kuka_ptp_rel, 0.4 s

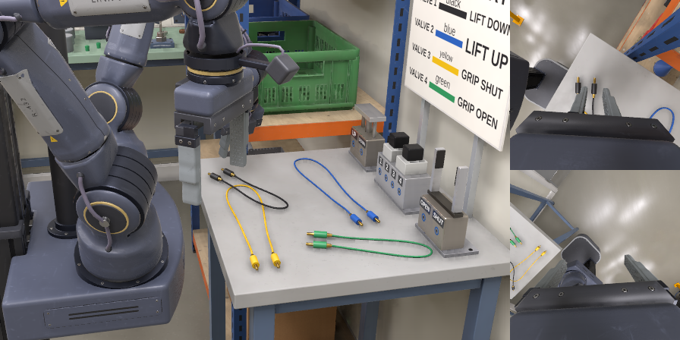R joints 18 -26 -10 97 -22 98 4, 182 -431 329, 0 0 -100, -60 -80 0, 110. L joints -19 21 -16 124 -38 55 149, 326 262 67, -15 29 -94, 89 45 0, 29. Torso joints 537. Base. Camera 66 -1150 663, 20 89 -41, 98 -22 1

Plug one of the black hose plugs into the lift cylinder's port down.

L: PTP_REL {A1 0.41, A2 2.07, A3 -0.68, A4 0.63, A5 -0.90, A6 -2.73, A7 1.66}
